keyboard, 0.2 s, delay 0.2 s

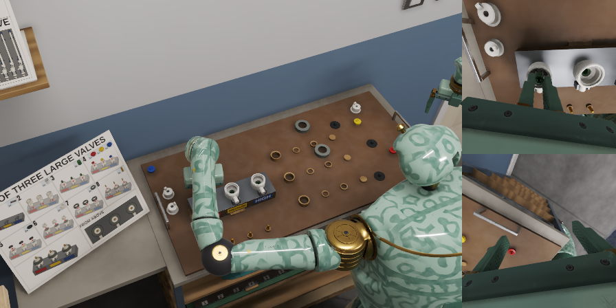R 727 1201 1154, -1 100 0, 93 1 -37, 110. L -72 1248 855, 0 100 0, 99 0 14, 15. Base. Camera 1348, 0 78 63, 100 -1 0

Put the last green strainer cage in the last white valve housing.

L> z10
